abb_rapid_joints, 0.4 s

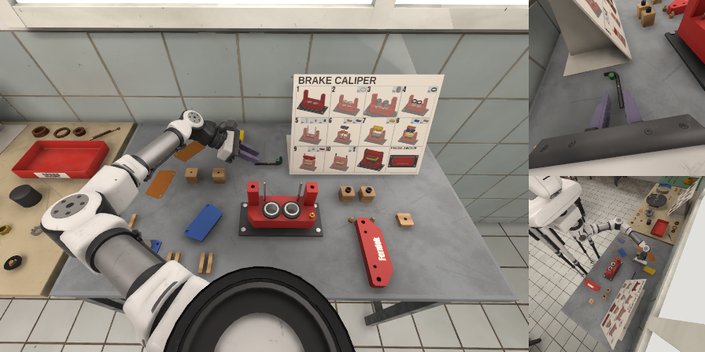R joints -61 81 99 83 43 67 85, 772 0 39, -4 -81 -59, -100 4 1, 23. Torso joints 669. Base. Head -3 52. Camera 245 -4 604, 62 -3 -79, -5 -100 0
MoveAbsJ [-60.8,81.2,99.4,83.3,42.6,66.9,85.2], vmax, fine, tool0;
g_MoveTo 22.8;
Set_torso [669.2];
Set_base [0.0,0.0,0.0];
Set_head [-2.9,51.9];

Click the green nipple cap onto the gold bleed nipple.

MoveAbsJ [-53.2,94.8,105.5,84.8,48.3,57.4,60.8], vmax, fine, tool0;
g_MoveTo 25.8;
